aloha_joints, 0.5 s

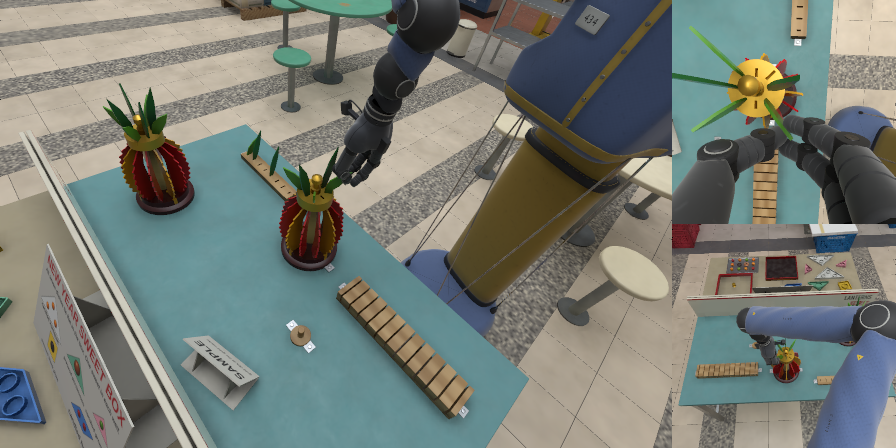R joints 110 15 -122 106 -69 6 -18, 723 -48 309, 7 -17 -98, -96 -27 -3, 0, tips 0 -8 176, 15 8 177, -15 5 177. Torso joints 899. Base. Camera 1063 436 813, -37 -54 -76, -90 43 13
[1.914, 0.261, -2.138, 1.858, -1.196, 0.109, -0.309, 0.00, 0.000, -0.008, 0.176, 0.015, 0.008, 0.177, -0.015, 0.005, 0.177, 0.899, 0.000, 0.000, 0.000]

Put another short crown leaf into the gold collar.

[1.905, 0.262, -2.139, 1.851, -1.192, 0.110, -0.317, 0.00, 0.000, -0.001, 0.173, 0.015, 0.001, 0.174, -0.015, 0.001, 0.175, 0.899, 0.000, 0.000, 0.000]
